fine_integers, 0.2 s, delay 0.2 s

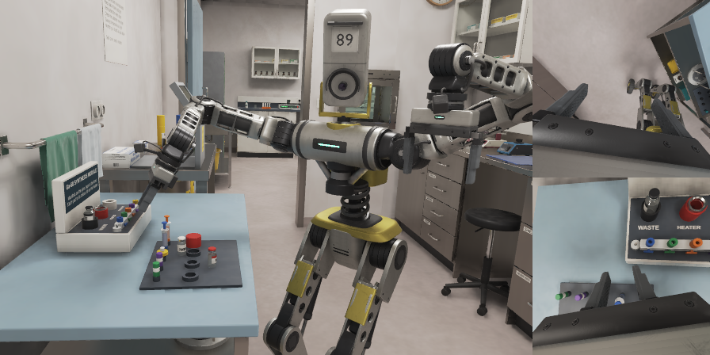R 548 -305 945, 44 -24 -86, -48 -88 0, 39. L 325 397 1119, 0 0 -100, 0 -100 0, 110. Base. Camera 1135 682 1268, -72 -66 -21, -68 74 3
54802,-30511,94466,28213,-7219,7652,3878,32477,39658,111859,31415,23,4,11000,0,0,0

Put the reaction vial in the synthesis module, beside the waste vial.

50459,-21905,92601,28691,-6119,7722,3878,32480,39668,111885,31417,23,9,11000,12,3,4
